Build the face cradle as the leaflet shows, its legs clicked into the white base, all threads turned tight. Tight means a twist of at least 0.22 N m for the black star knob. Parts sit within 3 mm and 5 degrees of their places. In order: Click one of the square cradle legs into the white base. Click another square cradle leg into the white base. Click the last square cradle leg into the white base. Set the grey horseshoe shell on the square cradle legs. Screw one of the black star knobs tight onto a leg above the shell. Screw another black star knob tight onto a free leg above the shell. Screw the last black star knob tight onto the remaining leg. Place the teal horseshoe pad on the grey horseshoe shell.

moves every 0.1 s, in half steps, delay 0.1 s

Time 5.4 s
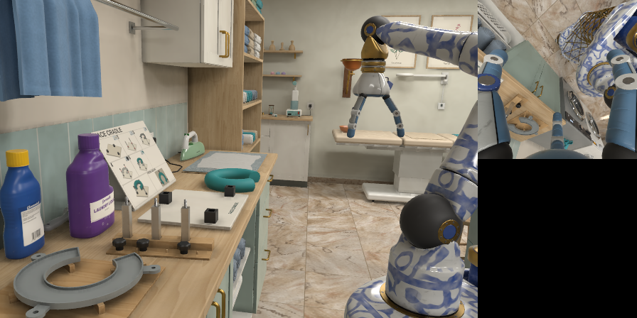C511 R585531507500600500523500403142t500418647i571541647m429541647e637494451

hold
R500494500
R500480500e500482500
R500464500e500464500
R500452500e498454501
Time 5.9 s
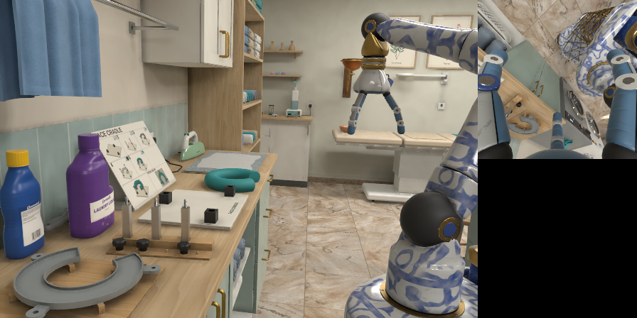C511 R585528507500600500523500403142t500418647i571541647m429541647e637493451

R500450500e498456501
R499452498e498456501
R498456501e500456500
R498464501e502458499
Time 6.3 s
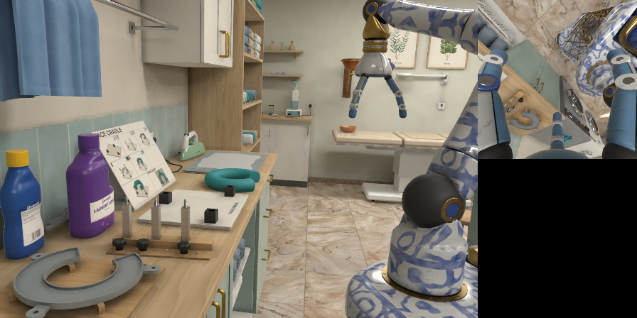C511 R585517507500600500523500403142t500418647i571541647m429541647e637484451

R500478500e504468500
hold
hold
hold
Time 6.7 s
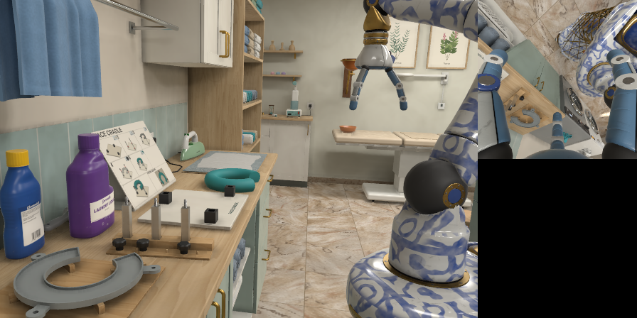C511 R585513507500600500523500403142t500418647i571541647m429541647e638477451

hold
hold
B502498497
B508491488
B516480476
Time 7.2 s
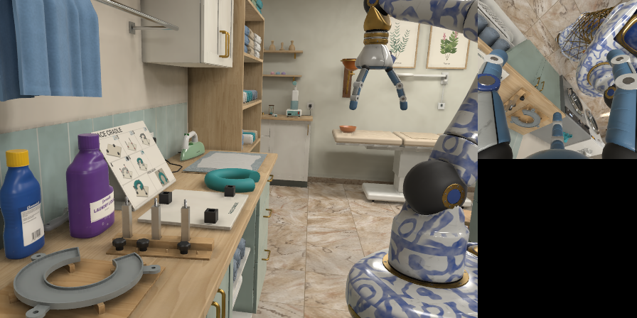C511 R585513507500600500523500403142t500418647i571541647m429541647e637477451

B524470463
B530461453
B535455445
B538451440
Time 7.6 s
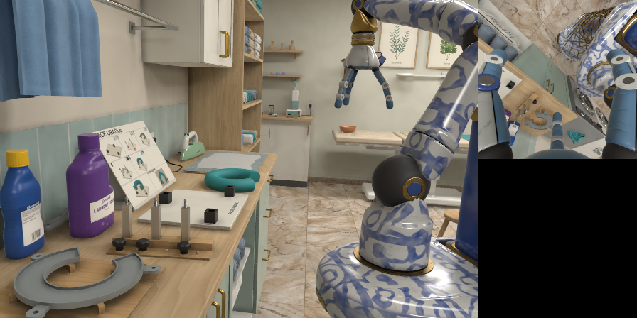C511 R580513519500600500513500401142t500418647i571541647m429541647e627477458

B539450438
B538451440
B535454445
B531461452
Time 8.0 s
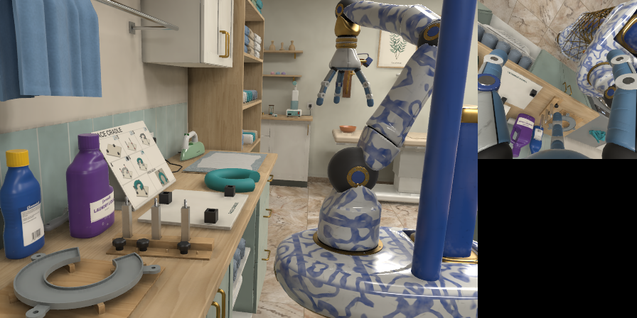C511 R575513543500600500493500400142t500418647i571541647m429541647e610477472

B525469462
B517479474
B508490487
hold
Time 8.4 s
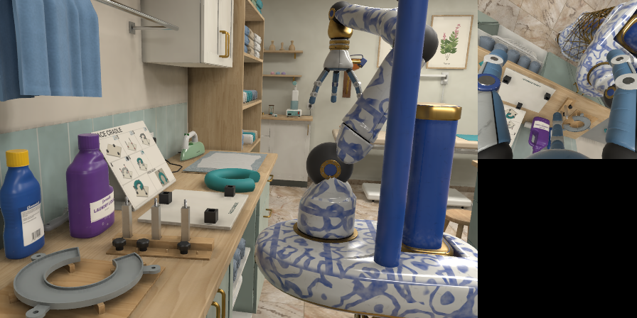C511 R574513556500600499483500401142t500418647i571541647m429541647e601477483

hold
hold
hold
R500500500
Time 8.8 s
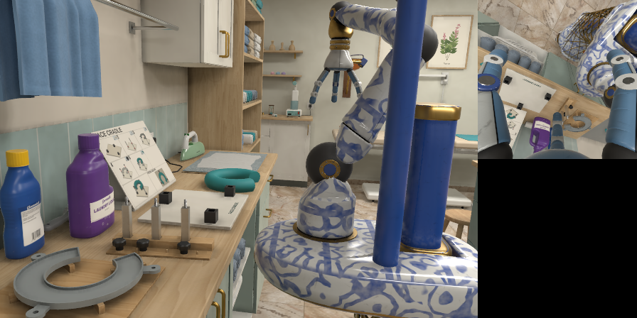C511 R574513556500600500483500401142t500418647i571541647m429541647e600477483

hold
hold
R491504496499500503500t500502500i499499500m501499500
R481510490497500506500t500507500i494497500m506497500
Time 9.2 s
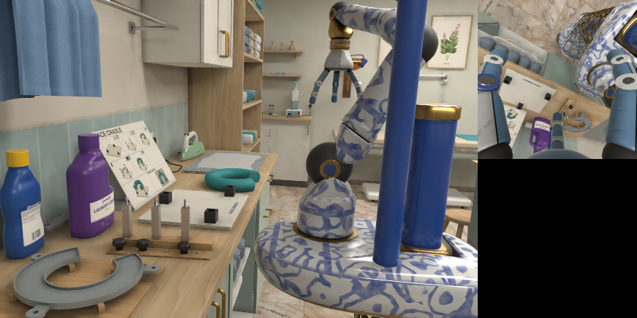C511 R574513556500600500483500401142t500418647i571541647m429541647e601477483

R464518481495498512500t500512500i490494500m510494500
R449528473494498517500t500511500i490495500m510495500
R435534465492498523500t500508499i491495499m509495499
R428538460491498525500t500506500i491495500m509495500
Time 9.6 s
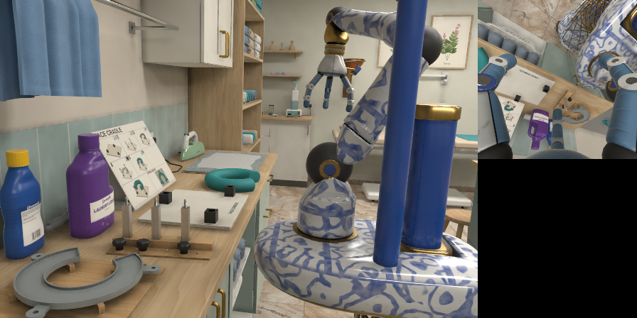C511 R565518551490599496484494401122t500431647i560535647m440535647e602478482

R424542457490498528500t500505500i492495500m508495500e514510483
R421542457489498529500t500506500i496497500m504497500e501502477
R419542456490498528500t500507500i497498500m503498500e495498475
R421542457490498528500t500503501i490494500m510494500e499502482
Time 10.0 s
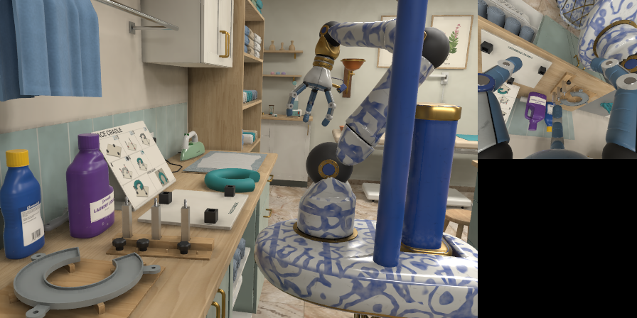C511 R548527541472595488488484402104t500438647i552530647m448530647e605480479

R430538461489498526500t500498500i499499500m501499500e501502486
R441530468492500523500t500501500i501501500m499501500e503504494
R455522477495500516500e502502495
R472514486497500511500e497500495
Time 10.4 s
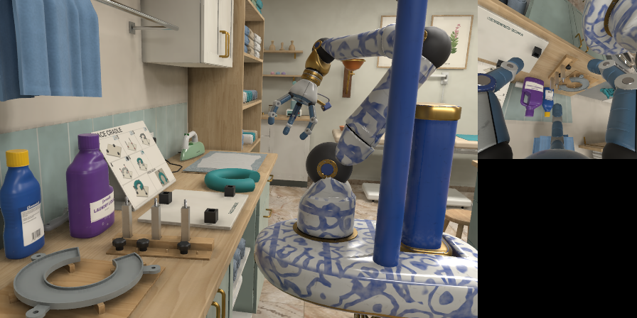C511 R534535533457589482492476403099t500440647i549528647m451528647e604480476

R487506493e498500496
R497502499499500503500e499500498
R500500500
hold
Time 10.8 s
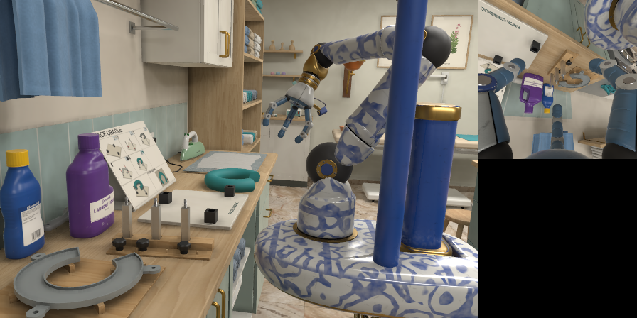C511 R531536532454587481493475403100t500442647i550529647m450529647e604480475

R497500499t500503500i498499500m502499500
R491504496502500499500t500509500i493496500m507496500
R478510489503500496500t500512500i490494500m510494500
R458520478504498491500i490494500m510494500
R439530468505498488500t500506500i490494500m510494500
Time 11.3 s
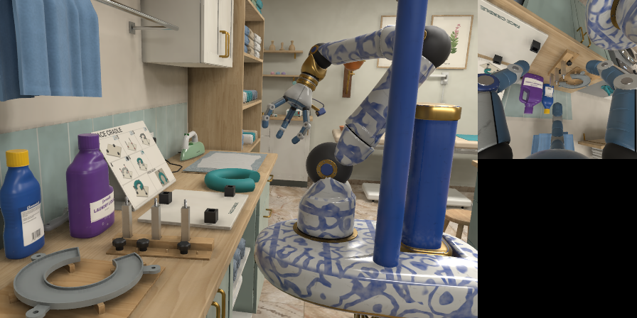C511 R529537531455587482492476403086t500450647i544526647m456526647e603479475

R423536460506498485500t500508500i490494500m510494500
R416540455506498483500t500512500i489494500m511494500
R412542453508498482500t500512500i489494500m511494500
R412542453509498484500t500513500i491495500m509495500
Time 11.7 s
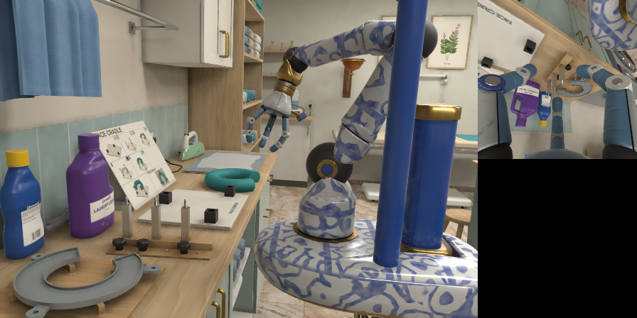C511 R515545523466593485491481402060t500460647i532519647m468519647e595474477

R412542453507498484500t500506500i495497500m505497500
R412542453507498484500i499499499m501499499
R410544453507498484500t500505498i493496497m507496497
R409544452507498484500t500502500i499499500m501499500
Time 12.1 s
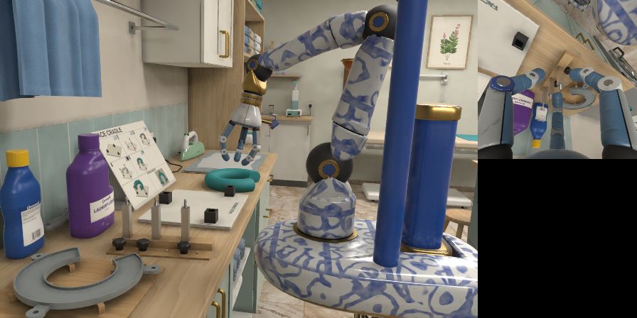C511 R497554513479597490491488401041t500471647i524514647m476514647e578468482

R409542452507498484500t500505499i495497499m505497499
R412542453507498484500t500508498i491495497m509495497
R419540456508498486500t500499500i501501501m499501501
R428534460508498489500
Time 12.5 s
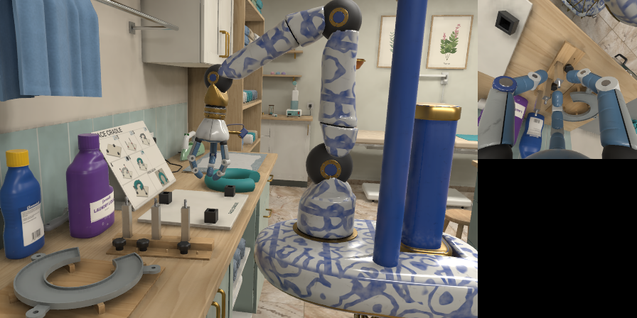C511 R479563503493600496491495401028t500477646i519511645m481511645e554465485

R448524472505500493500
R468514483503500496500
R486506492
R496502497i501500500
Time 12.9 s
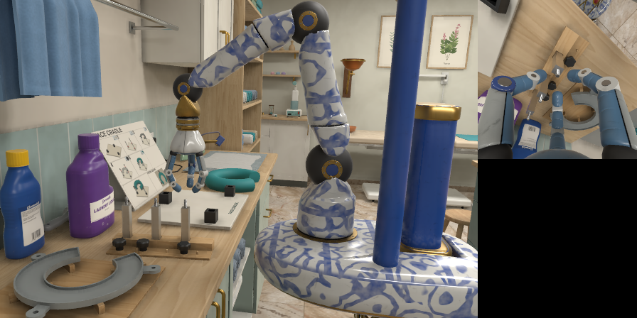C511 R468569497500600500491500400035t500474646i522513647m478513647e538467486

Rm499500500
hold
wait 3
R499498503
hold
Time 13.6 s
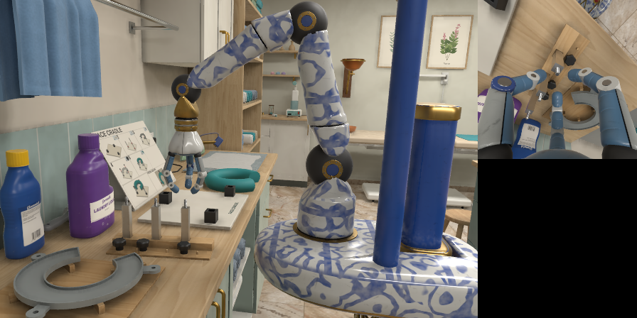C511 R467569497499600500492500400037t500474646i523513647m477513647e538467486

hold
hold
R499512498
R499528498
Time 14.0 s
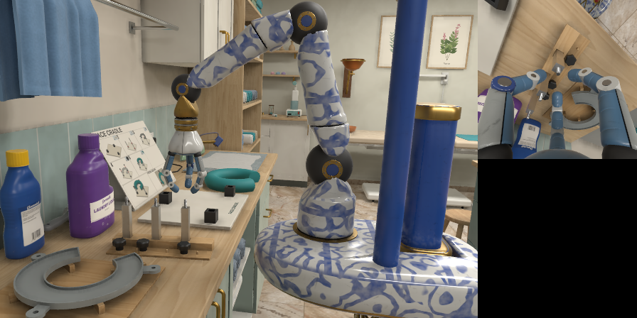C511 R467569497499600500492500400037t500473646i523513647m477513647e538467486

R498552496499500498500
R498570496
R497580499
R500578500t500502500i497499500m503499500
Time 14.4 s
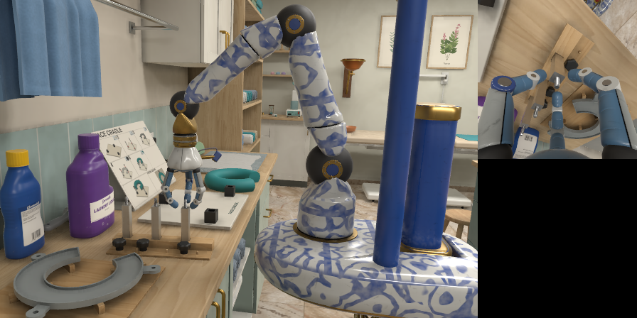C511 R467582496501600500492500400037t500473646i523513647m477513647e531468486

R500560500t500504500i495497500m505497500
R500538500t500504500
R500518500t500504500i496498500m504497500
Rt500500501i499499499m501499499
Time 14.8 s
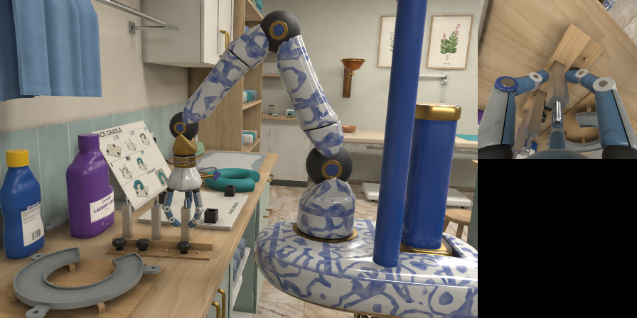C511 R467593496501600500492500400028t500477646i519511647m481511647e523472487

Rt500503499i494497498m506497498
Rt500507497i490494495m510495495
Rt500510496i487493494m513493494
Rt500509496i487493493m513494493
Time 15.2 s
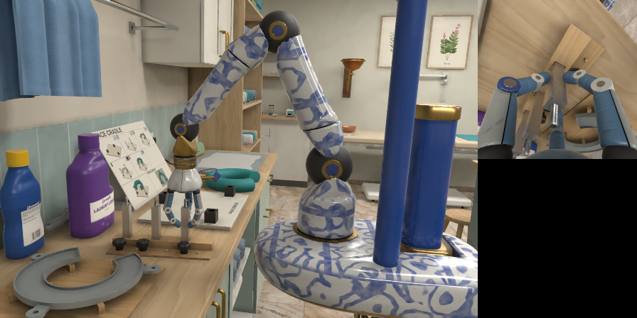C511 R467593496500600500492500400020t500481645i516508646m484508646e522472487

Rm513494494
R500496500t500507497
R500486500i487494494
R500470500
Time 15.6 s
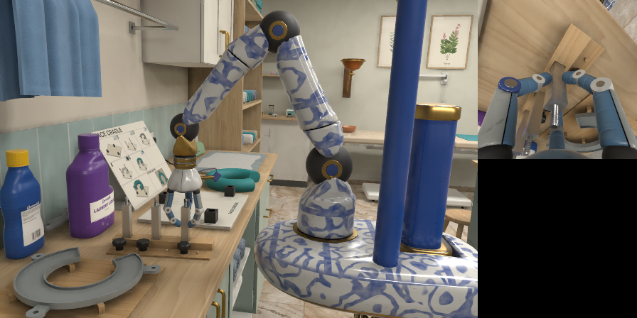C511 R467593496500600500492500400019t500482645i516508645m485508645e523472487

R501450502i487495494
R503434505
R506436524500502500500
R513448548
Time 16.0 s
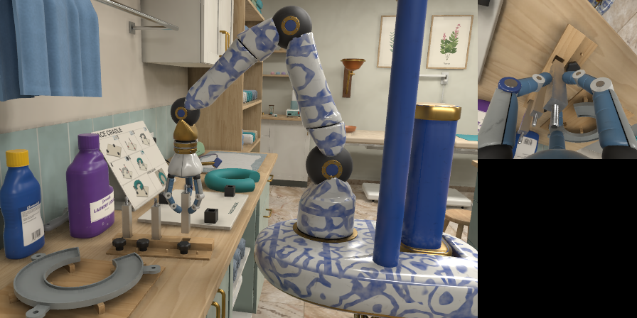C511 R467582497500600500492500400019t500482645i516508646m485507646e529469487

R518470579
R525488598500502500500
R528498608502504499500
R529502610
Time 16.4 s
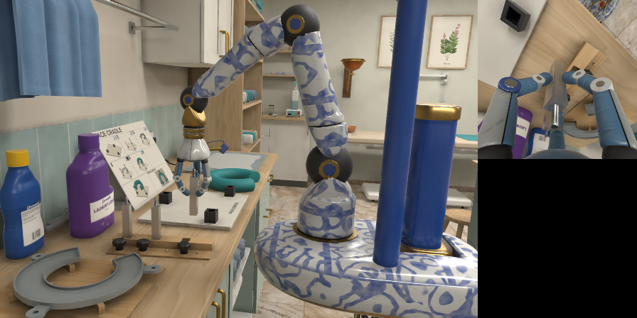C511 R471577515499600499490499401019t500482645i516508646m485507646e534468490

R526502609502502499500
R527502611500502500500
R529500610500504500500
R529500610
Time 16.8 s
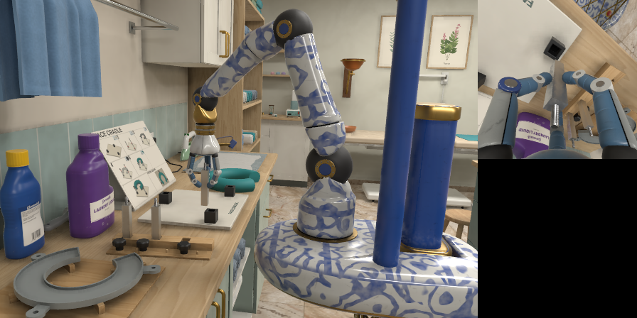C511 R477577538500600499488499401019t500482645i516508646m485507646e532469496

R528502608502502499500
R526502609502502499500i486495493m513496493
R527502611503504501500
R529502610
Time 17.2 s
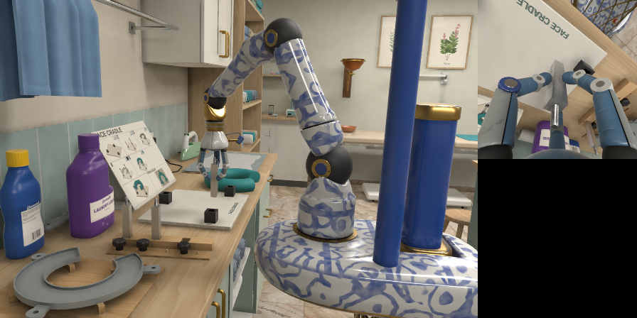C511 R482578561500600499486499401019t500482645i516508646m485508645e527473506

R528500608503504501500
R528500608
R527500611502502499500
R526502609502502499500
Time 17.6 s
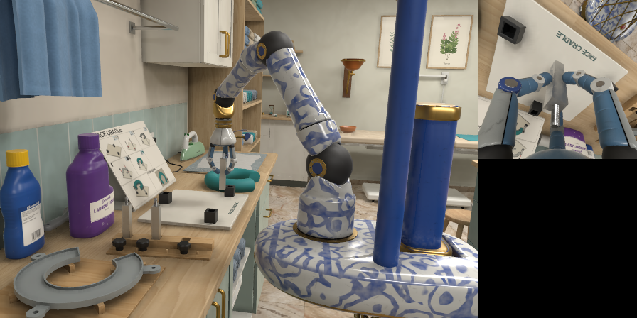C511 R488578585500600499484499401019t500482645i516508646m485508645e523479518

R524502601503504501500
R522500590
R518498566
R511500540
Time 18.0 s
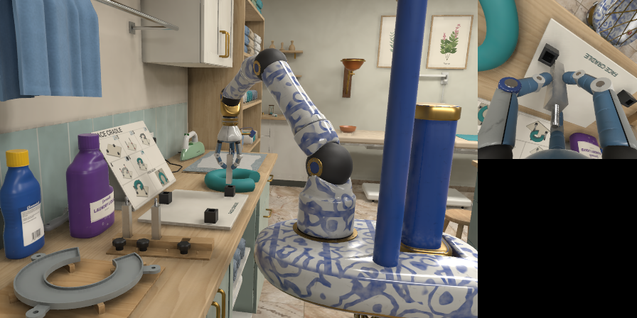C511 R493578606500600500482500402019t500482645i516508646m485508645e522489532

R503500519
R501498506500502500500
hold
hold
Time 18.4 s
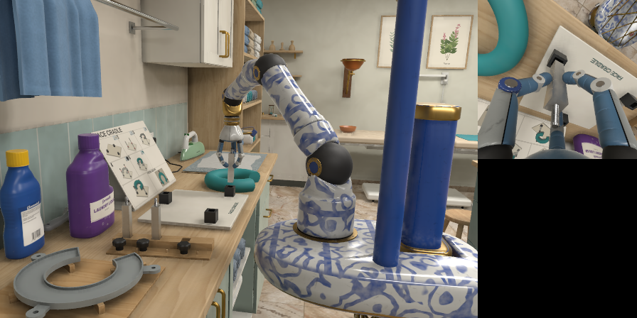C511 R494578609500600499482499402019t500482645i516508646m485508645e522492536

hold
hold
R496510497502498499500
R495520496504498498500t500506497i485496493m514496494
R496522497e486504496
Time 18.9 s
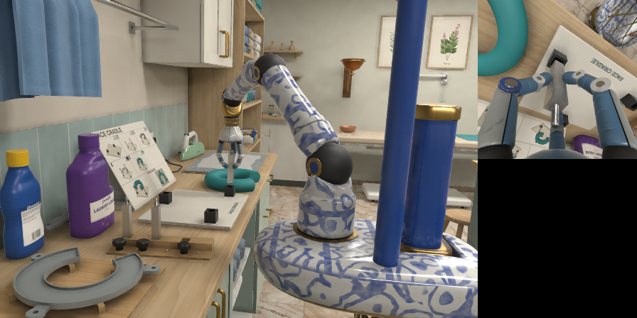C511 R494579609500600500482500402019t500482645i516508646m485508645e522492536

R499518498
R497524499
R500530500
R500532500
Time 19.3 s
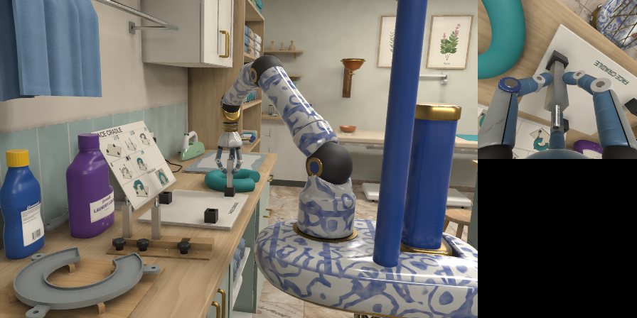C511 R493585609501600501482501402019t500483645i515509646m484508646e520494536

R500528500
R500516500
R500506500
hold
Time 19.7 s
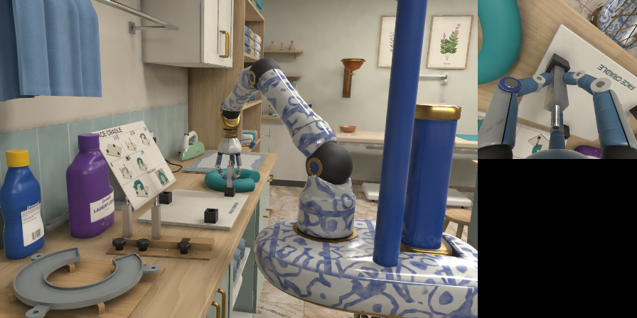C511 R493590609501600501482501402019t500483645i515509646m484508646e519495538

hold
Rt500508497i482493491m518494491
Rt500516492i473487482m528488482
R500504500t500521488i467484475m533485475
R500512500t500521488i467484474
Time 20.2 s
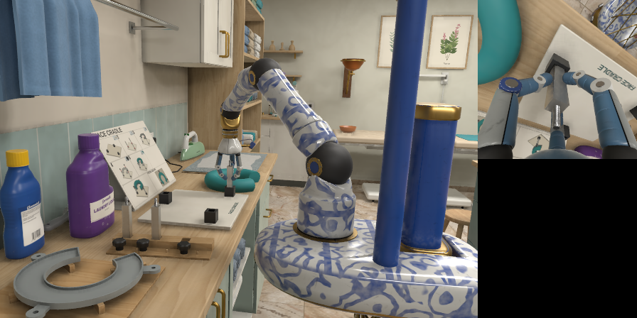C511 R493590609501600501482501402017t500484644i515508645m485508645e519495538

R500518500m533485475
R500522500
hold
R499520498t500521487i469483477m530483477
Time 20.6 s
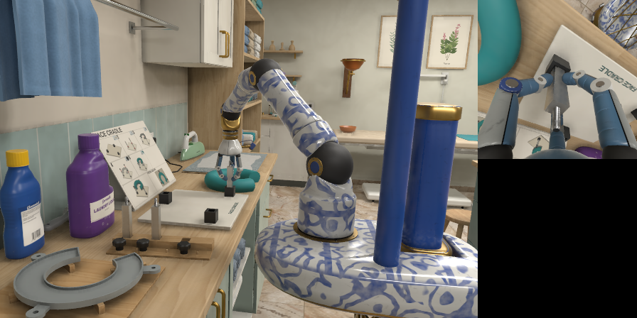C511 R493591609501600502482502402016t500485644i515508644m486507644e519496538

hold
hold
R498510496
R499504498
R499498498
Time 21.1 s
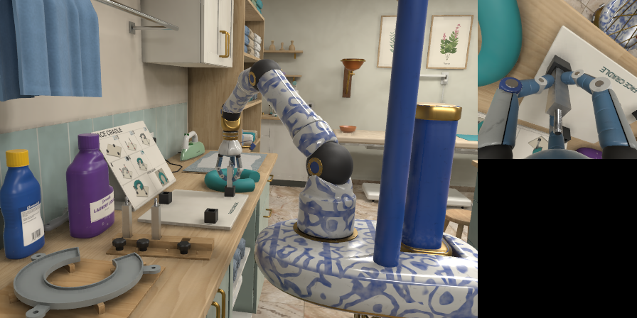C511 R493592609501600502482502402014t500487642i515506644m485504644e519496538

R499492498
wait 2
R499496498t500514493i475488484m524490485
R499500498t500505498i491496496m509496496
R499500498500498500500t500499500i501500500m500501500
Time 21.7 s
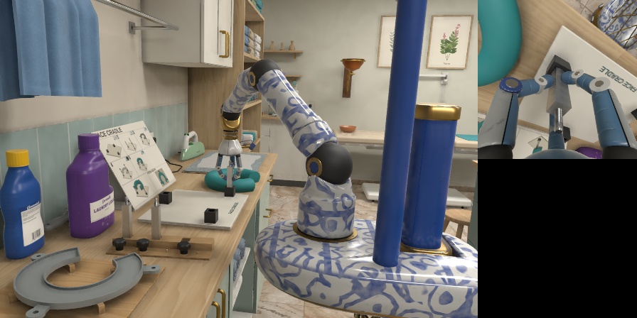C511 R493591609501600501482501402014t500486642i515506645m485504644e519496538

R499500498500496500500i501501500m499501500
Rt500499499i501501499m499501499
R502498499500498500500t500498499i501501499m499501499
R502488499t500494500i505504500m495505500
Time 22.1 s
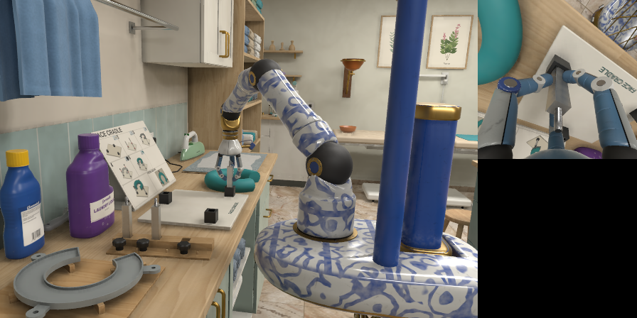C511 R493591609501600501484501401019t500484643i517507645m483505645e519496538

R500472500t500490502i506506501m493508501
R500444500t500491503m494507502
R499422498t500496503i502503501m498504502
R498410488
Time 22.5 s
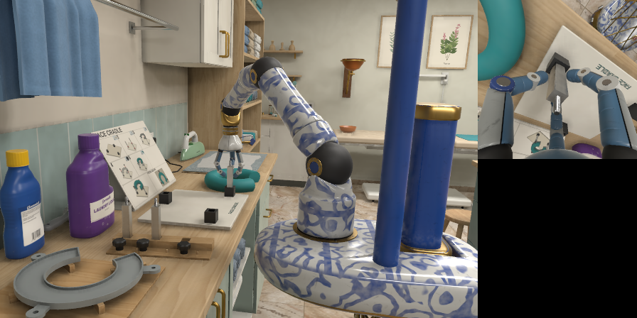C511 R493585609501600501485502401035t500475644i522512646m477511645e520494537

R490412474
R475440443500498500500
R462476414
R457494401497496499500t500499500
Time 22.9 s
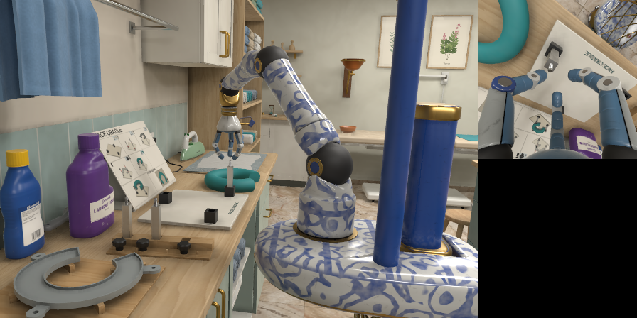C511 R492569605501600502485502401036t500474646i523513646m477513646e523486529

R458500400e497466437
R458500400e498470439
R457500398498498501500e505472443
R457500398498496501500
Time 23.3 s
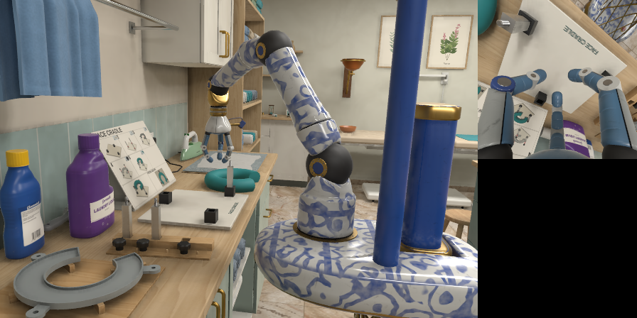C511 R482568582501600502487502401037t500473646i523513646m477513646e523478516

R457500401
R457500401497498499500
R456500399497498499500
R458500400
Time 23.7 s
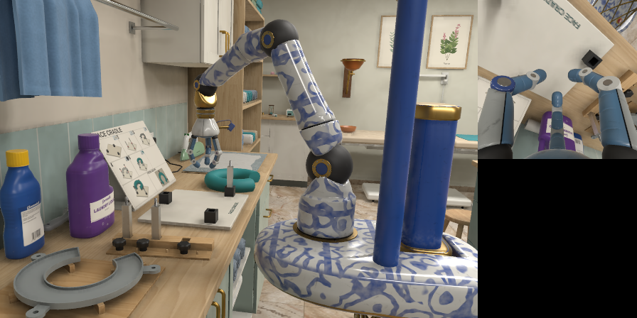C511 R473568560500600501489501401037t500473646i523513646m477513646e525473505

R457500401498496501500
R457500401
R457500401
R458500400498498501500
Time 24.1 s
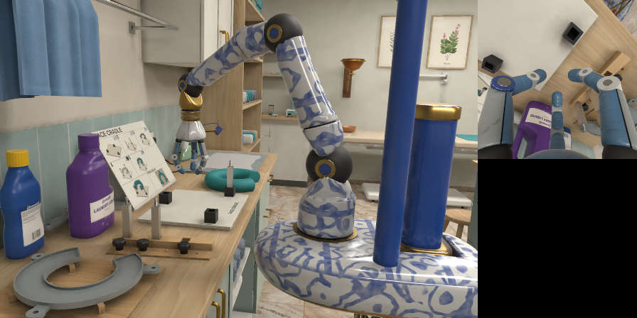C511 R464568539500600501491501400037t500473646i523513646m477513646e526471497

R458502400498496501500
R458506400
R457508401
R460508408498498501500
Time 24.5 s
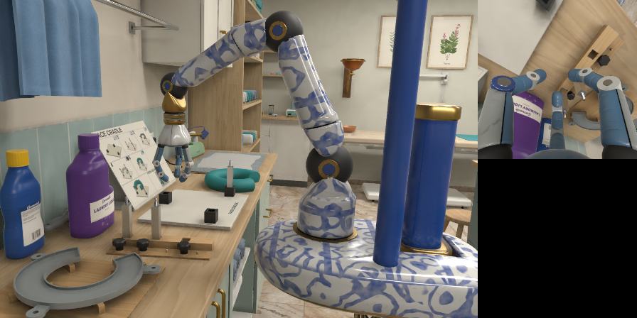C511 R455569517500600501492501400037t500473646i523513646m477513646e525471492

R465508419
R474506441498498501500
R485504465
R494502485
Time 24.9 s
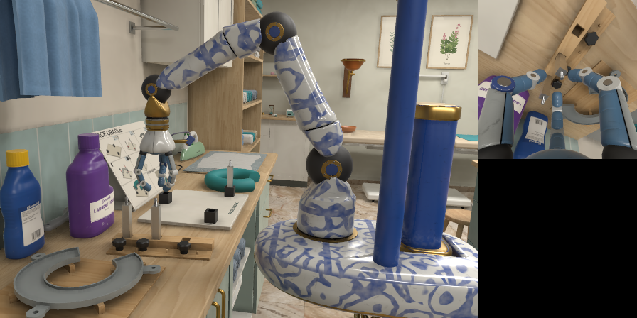C511 R447570500500600500494500400037t500473646i523513646m477513646e521472488

hold
hold
hold
R500510500
R500526500500502500500
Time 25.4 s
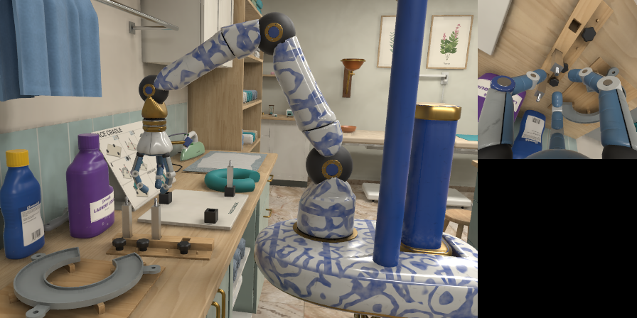C511 R447571498500600500494500400037t500473646i523513646m477513646e520473487

R498550501500504500500
R498568501
R500578500500502500500e463522495
R500576500t500502500i498499500m502499500
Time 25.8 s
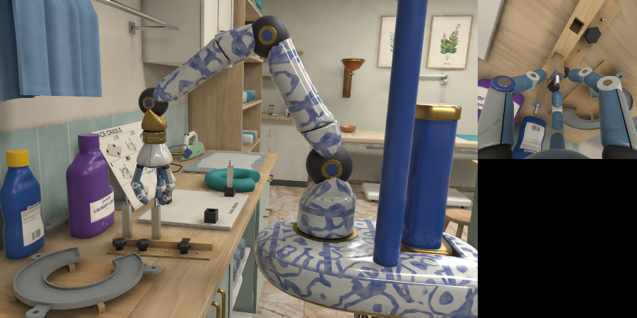C511 R447578498500600500492500400037t500473646i523513646m477513646e516475488

R499558498t500504500i496498500m504498500
R500536500m504498500
R503516501t500504500i496498500m504498500
Rt500504500i496498500m503498500
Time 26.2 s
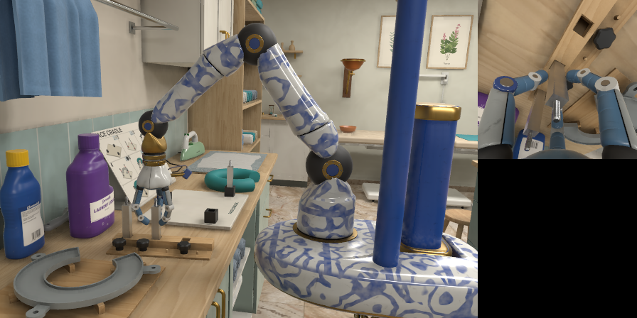C511 R446592498500600500491500400032t500476646i521512646m480512647e509479487

Rt500501500i498499500m503499499
Rt500504498i494497497m507496497
Rt500504500i497498500m504498500
Rt500503501i501501501m499501501
